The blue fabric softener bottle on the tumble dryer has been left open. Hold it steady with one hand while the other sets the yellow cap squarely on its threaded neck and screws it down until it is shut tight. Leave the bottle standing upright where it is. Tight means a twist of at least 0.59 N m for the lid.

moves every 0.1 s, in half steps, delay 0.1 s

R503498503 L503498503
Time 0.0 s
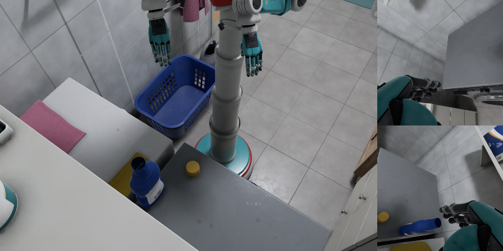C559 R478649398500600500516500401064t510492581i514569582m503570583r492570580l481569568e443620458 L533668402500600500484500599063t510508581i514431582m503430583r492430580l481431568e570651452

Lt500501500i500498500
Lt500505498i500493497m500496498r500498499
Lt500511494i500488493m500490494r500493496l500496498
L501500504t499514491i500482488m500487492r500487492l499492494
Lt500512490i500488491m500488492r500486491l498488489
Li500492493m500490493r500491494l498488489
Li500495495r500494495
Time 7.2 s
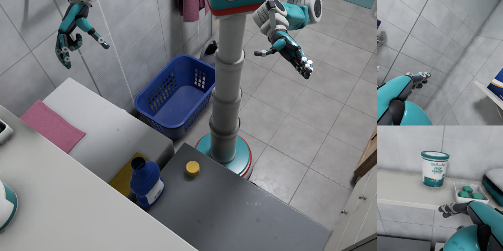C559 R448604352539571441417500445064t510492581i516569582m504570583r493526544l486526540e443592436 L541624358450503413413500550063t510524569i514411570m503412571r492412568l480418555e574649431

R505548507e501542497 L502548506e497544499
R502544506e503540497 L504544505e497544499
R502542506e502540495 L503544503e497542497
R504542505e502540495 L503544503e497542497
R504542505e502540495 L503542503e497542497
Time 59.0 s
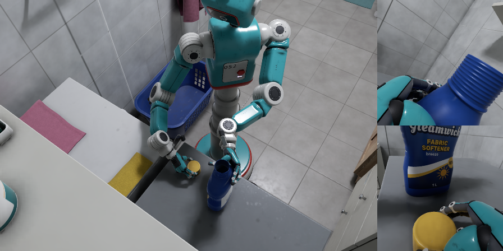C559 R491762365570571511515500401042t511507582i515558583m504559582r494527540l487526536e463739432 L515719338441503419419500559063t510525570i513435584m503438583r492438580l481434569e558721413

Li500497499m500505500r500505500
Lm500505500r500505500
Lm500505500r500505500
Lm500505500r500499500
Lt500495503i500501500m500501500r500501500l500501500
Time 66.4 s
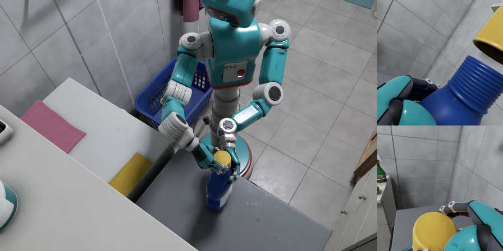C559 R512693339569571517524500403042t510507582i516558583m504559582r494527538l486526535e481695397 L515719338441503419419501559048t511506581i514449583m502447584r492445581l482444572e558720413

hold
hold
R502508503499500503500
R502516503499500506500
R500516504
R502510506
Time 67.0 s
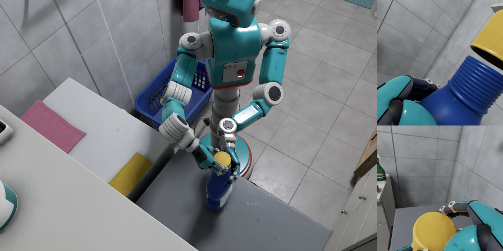C559 R512695339567572517524500403042t510507582i516558583m504559582r494527538l486526535e480696397 L515719338441503419419501559048t511506581i514449583m502447584r492445581l482444572e558720413

R502508506
R503512505
R503516505 Ll499502500
R502520506
R500520504
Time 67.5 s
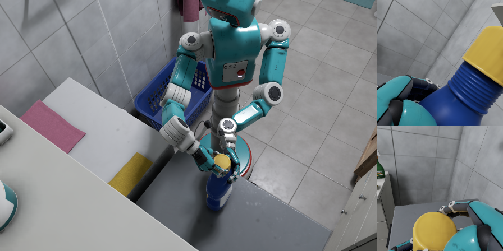C559 R512699339567572517524500403042t510507582i516558583m504559582r494527538l486526535e480699397 L515719338441503419419501559048t511506581i514449583m502447584r492445581l482444572e558720413

R500520504
R499520506 Ll500503501
R499520506
R498514504
R498510504 Ll500501500
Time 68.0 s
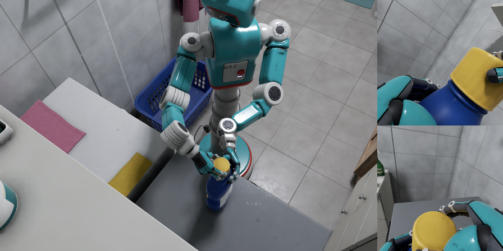C559 R512704339567572517524500403042t511507582i517558583m505559582r494527538l486526535e478703398 L514719338441503419419501559048t511506581i514449583m502447584r492445581l481444572e558720413

hold
hold
hold
R500506504501510502500
R502506506501520502500
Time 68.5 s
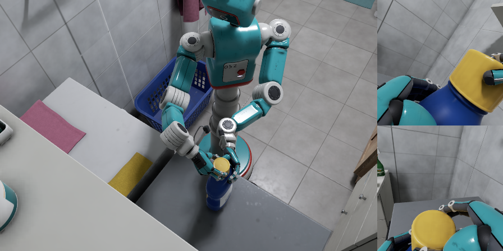C559 R512705339567572516524499403042t513507582i518558583m506559582r494527538l486526535e478704398 L514719338441503419419501559048t511506581i514449583m502447585r492445581l481444572e557720413

R500506507501538502500
R501506509503556501500t500540483r500501499l500501499
R502506511502564499500
R502506511500564500500
R504508509501566502500
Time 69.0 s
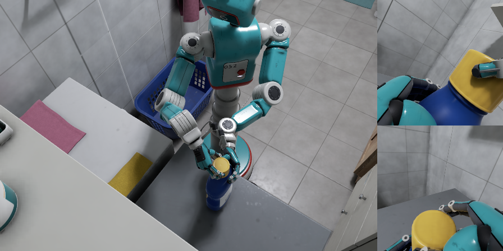C559 R512705339569572491487499401042t513507582i518558583m506559582r494527538l486527534e473711401 L514719338441503419419501559048t511506581i514449583m502447585r492445581l481444572e557720413

R504506509503566501500
R505506508502566499500
R505506508502566499500 Ll499502500
R505506508502566499500
R506506510501564502500
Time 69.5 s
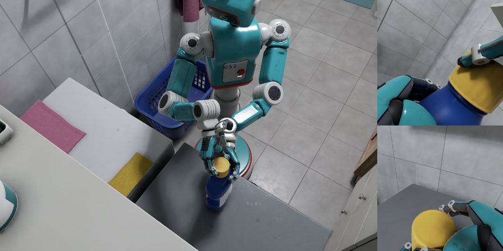C559 R512705340552572454435500424042t513507582i518558583m506559582r494527537l486527534e477713400 L514719338441503420420501559048t511506581i514449583m502447585r492445581l481444572e558720413

R508506509501564502500 Ll500503501
R507506507502564499500t499539483r500501499l500501500
R507506507502556499500
R507506507502546499500
R506502506500542500500e559500500 Ll500501500
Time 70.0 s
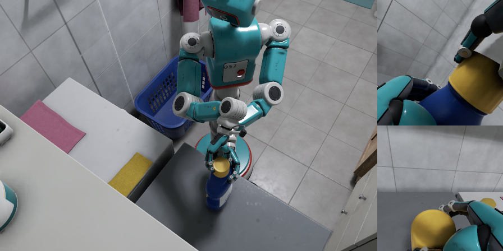C559 R512705340521572434405500470042t513507582i518558583m506559582r494528537l486528534e490710397 L514719338441503420420501559048t511506581i514449583m502448585r492445581l481444572e558720413

R505504504500548500500e593508507
R506508506502558499500e600492512
R508508509503550501500e574472507
R507508507503534501500
R504506507503520501500
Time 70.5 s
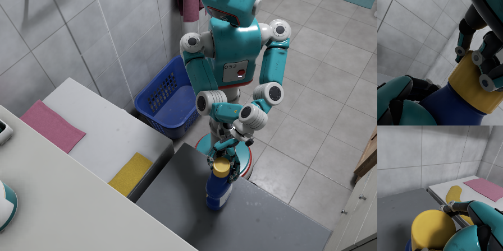C559 R513705340491572431401500512042t512507582i518558583m506559582r494528537l486528534e509707399 L515719338441503420420501559048t511506581i514449583m502448585r492445581l481444572e558721413

R502506506
hold
hold
Rt498528492i497484498m498485497
Rt499507500i499496500m500496500
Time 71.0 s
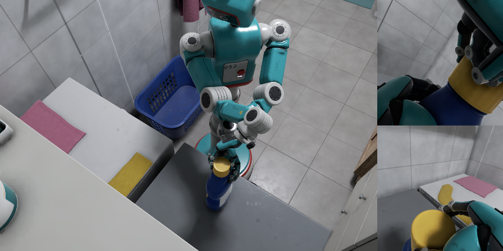C559 R513705340485572432402499521042t513507582i518558583m506559582r494528537l486528534e512704399 L515719338441503420420501559048t511506581i514449583m502448585r492445581l481444572e558721413

Rt500499500i500502500m500501500
Rt499497500i500504500m500504500
Rt498493499i499506500m499506500r500500501
R502500506t496482497i498511499m499511500r500499503l500499502
Rt497487498i498508499m498508500r500498503l501498503
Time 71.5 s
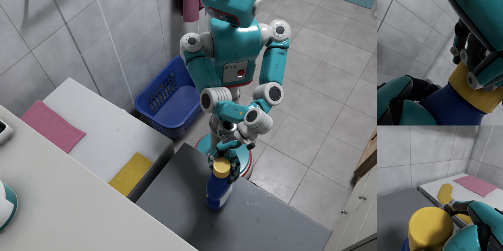C559 R513706340485572433402499521050t513502582i519562583m506563582r494528537l486528534e512705399 L515719338441503419419501559048t511506581i514449583m502448585r492445581l481444572e558721413

Rt498493499i498504499r500499504l500499503
Rt499501500m499500500
Rt499502501i499500500l500500501
Rr500500502l500499502
hold
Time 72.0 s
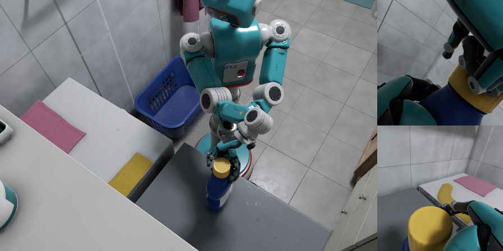C559 R513706340485572433402499521064t510491581i516570582m504570583r494527541l486526537e512705399 L515719338441503419419501559048t511506581i514449583m501448585r492445581l481444572e558721413

Rt500501500l500500502
hold
R499498503497496499500r500500501
R499492503496484500500
R498488501496466500500e465522494
R496492500497438499500
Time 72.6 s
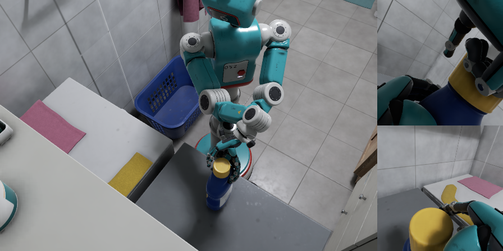C559 R513705340491571430401500513064t510492581i516570582m504570583r494527544l486526540e510707399 L515719338441503419419501559048t511506581i514449583m501448585r492445581l481444572e558721413

R494498502500414500500
R493500504500404500500
R494498502498402501500e425534510
R496498500498404501500
R497498499500404500500
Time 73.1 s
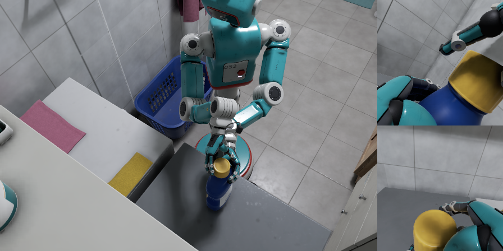C559 R513704340543571445421499438064t510492581i516570582m504570583r494527544l486526540e493718400 L515719338441503419419501559048t511506581i514449583m501447585r492445581l481444572e558721413

R499498498502402499500
R499498498502402499500
R501498497499402498500r499500500
R502498499499410498500
R504498502499432498500r499500501 Lm502524491r500509499l501502500
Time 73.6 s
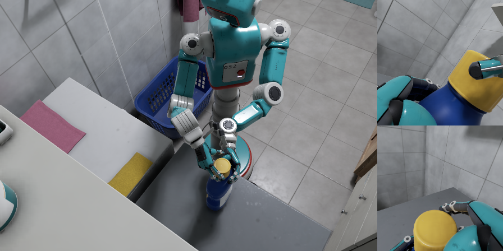C559 R513704339570571498497501400064t510492581i516570582m504570583r493527543l486526540e482715400 L515719338441503419419501559048t511506581i514449583m501447585r492445581l481444572e558720413

R505498504498458501500t500509501i500492501m500495500r500500501
R505498504498480501500
Rt500509501i500493501m500495500
Rt500507500i500499500m500495500 Lm499523492l500503501
Rt500506500m500495500
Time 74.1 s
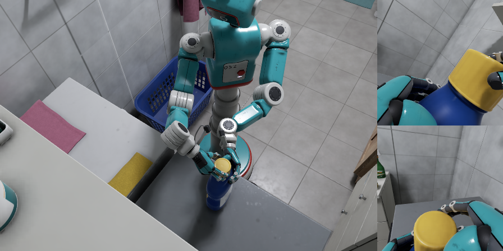C559 R513704339569571517524500403053t510501582i516563583m504564583r493526543l486526540e483706397 L515719338441503419419500559048t512506581i514449583m505447585r491445581l482444572e558721413

Rt500506500m500495500
Rt500506500m499500500 Ll500501500
Rt500506500
Rt501512499i500493501m500493500
Rt502526493i499484500m500484498r500500498l500500498
Rt504538484i498477498m500477495l501500498
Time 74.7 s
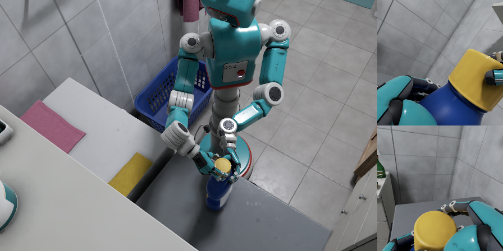C559 R513704339569571517524500403046t510507582i516563583m504563583r493527543l486526540e483706397 L515719338441504419419500559048t512506581i514449583m505447585r491445581l482444572e558721413

Rt504539483i498478498
R504500507501504502500t505540482i499478498m500477495r500500498l501500498
R504502507501512502500
R504502507500524500500r500500498
R505502508500542500500m499477495r500500498l500500498
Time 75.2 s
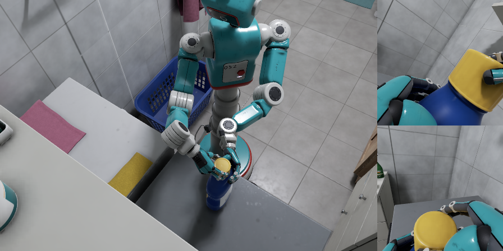C559 R513704340569571515521500402043t510508582i516561583m505561582r493527540l486526537e483707397 L515719338441504419419500559048t512506581i514449583m505447585r491445581l482444572e558721413

R505502508501556502500
R505502508499564503500
R505502508498566501500 Lm498522492r502510499l500502501
R505502508500566500500
R507502507500566500500
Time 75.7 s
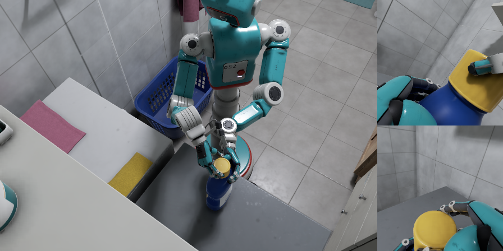C559 R513704340568571481474500404043t510508582i516561583m505561582r493526538l486526535e482717400 L515719338441503419419500559048t512506581i514449583m505447585r492445581l482444572e558721413

R507502507498566501500
R507502507498566501500 Lm500523492r500509498l500501500
R507502507499566498500
R507502507499566498500
R508502505500566500500
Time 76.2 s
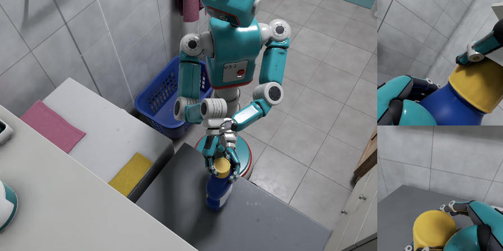C559 R513704340547571447425500434043t511509582i517561583m505561582r493526538l486526535e489719400 L515719338441503419419501559048t512506581i514449583m504447585r492445581l482443572e558721413

R508500505500566500500
R506500506498566501500
R506502506498566501500
R506502506498568501500
R506500506498562501500
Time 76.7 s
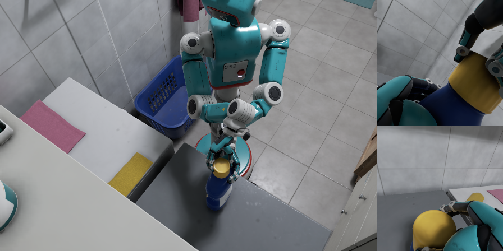C559 R513705339510571430401500486043t511508582i517561583m506561583r493526538l486526535e502713398 L515719338441503419419500559048t512506581i514449583m504448585r492445581l482443572e558721413

R506500506498546501500
R503500505497528499500
R502500506497514499500
hold
hold
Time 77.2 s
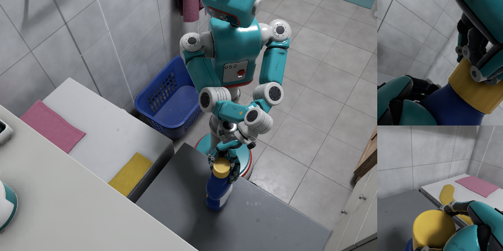C559 R513705339485571431402499520043t512508582i517561583m506561583r493526538l486526535e511704399 L515719338441503419419500559048t512506581i514449583m504448585r492445581l482443572e558721413

Rt503538484i497480498m498479496r500501499
Rt500518496i498491500m499490499
Rt500499500i500501500m500501500r500499500
Rt500497500i500503500m500502500r500499501
Rt500496499i500504500m500504500
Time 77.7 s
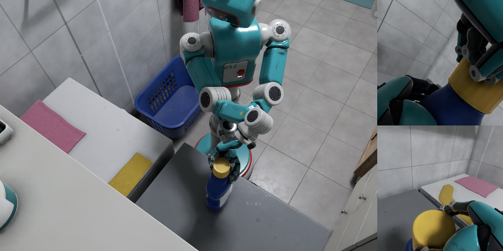C559 R513705339485571431402499521045t512507582i517561583m506562583r494527538l486526535e511704399 L515719338441503419419500559048t512506581i514449583m504448585r492445581l482443572e558721413

Rt499485498i499506500m499508500r500500502l500500501
Rt498483497r500500502l500500502
Rt498488499i499504500m499504500l500499502
Rt499497500r500500501l500500503
Rm499500500r500500501
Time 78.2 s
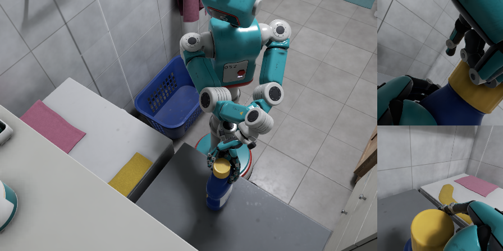C559 R514705339485571431402500521064t511490580i516569582m505570583r494526540l486526536e511704399 L515719338441503419419500559048t512506581i514449583m504447585r492445581l482443572e558721413

R499498506500500500500t500502501r500500501
R499498506500490500500r500500501
R499498506500478500500r500500501l500500501
R496498505500454500500r500500501e455538496
R493498504500428500500r500500501
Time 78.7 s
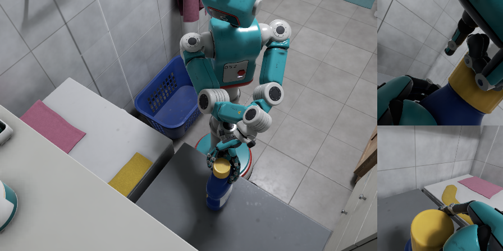C559 R514705339490571430401500514064t510491581i516568582m504570583r494526542l486526539e509707398 L515719338441503419419500559048t512506581i514449583m504447585r492445581l482443572e558721413

R493498504500410500500r500501502
R495498503500404500500
R496498500500404500500e431528511
R497498499500404500500
R497498499500402500500
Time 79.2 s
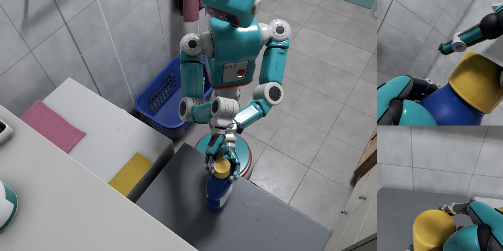C559 R513705340542571444420500440064t510492581i516569582m504570583r494527544l486526539e491718400 L515719338441503419419500559048t512506581i514449583m504447585r492445581l482443572e558721413

R499498498499402498500
R500498500499420498500
R503498501499444498500t500502500m500499500
R504498502500468500500t500505501m500495500
Rt500508501m500495500
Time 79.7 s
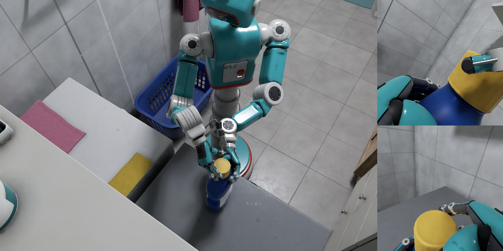C559 R513705340570571487482500402064t510492581i516569582m504570583r494527544l486526539e482716400 L515719338441503419419500559048t512506581i514449583m504447585r492445581l482443572e558721413

Rt500507501m500495500
Rt500506500m500495500
Rt500504500m500495500
Rt500504500m500499500
Rt499505500
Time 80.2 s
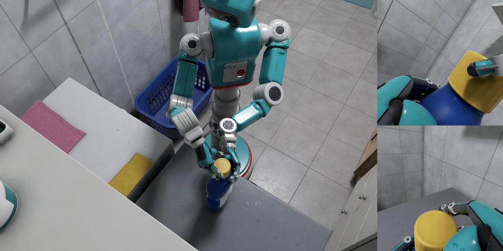C559 R513704340570571491487500401054t510503582i516570582m504564583r494527544l486526539e482716400 L515719338441503419419500559048t512506581i514449583m504447585r492445581l482443572e558721413

Rt500505500
Rt500505500
Rt500505500
Rt500501500 Lr500509499l501502500
Rt501516497i500491502m500491500r500500499l501500499
Rt502530490i499483503m500483498r500500498l501500498
Rt504539483i499477503m500477496
R503500505500504500500i498479502m500479496r500500498
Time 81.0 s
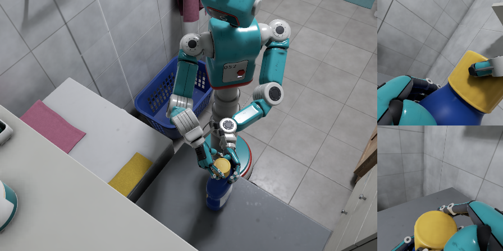C559 R513704340570571491487500401046t510509582i516567583m504562583r494527542l486526538e482716400 L515719338441503419419500559048t512506581i514449583m504447585r492445581l483444572e558721413

R503500505500512500500t504538482i498481502l500500498
R504500507500528500500r500500498
R504502507500546500500
R506502506500558500500
R507502507500562500500r500500498l500500498
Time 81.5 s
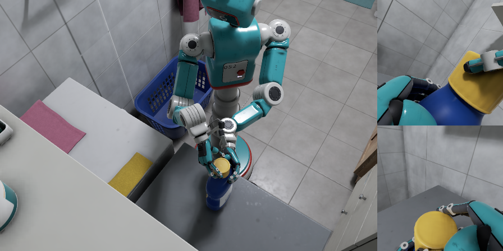C559 R513704340566571474463500407045t510509582i517566583m504562583r494527540l486526536e482718401 L515719338441503419419500559048t512506581i514449583m504447585r492445581l483444572e558721413

R506502506500562500500 Ll499502501
R506502506500562500500
R506502506501562502500t508538483i495482502r500500498l500501499
R505504504501564502500
R503504505498560501500t512537483i492483501m498477494r500501499
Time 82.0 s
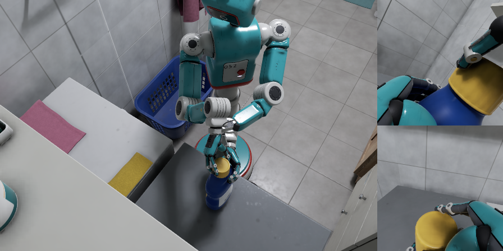C559 R514704340543571444421500439043t505510581i520564584m506563583r494528538l486526534e490719400 L515719338440503420420501560048t511507581i514449583m504448585r492446581l482443572e558721413

R502504503498550501500
R502504503500538500500t516537483i492482501r499501499l500501500
R502506503500528500500
Lt499467498m499521492r501509499
R499506503499510503500
